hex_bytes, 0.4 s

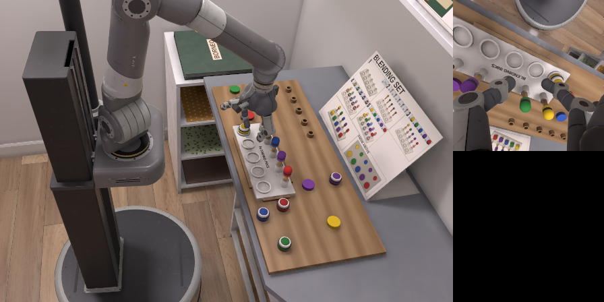R 153 969 1005, -2 100 4, -59 -4 81, 44, tips 0 -35 176, 30 123 158, 0 33 178, -30 123 158. Base. Camera 1098, 5 73 68, 100 -7 0

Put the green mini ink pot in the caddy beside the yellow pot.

9B63CC7767E57DEA23B47800800800800800800800800800800800800800800800
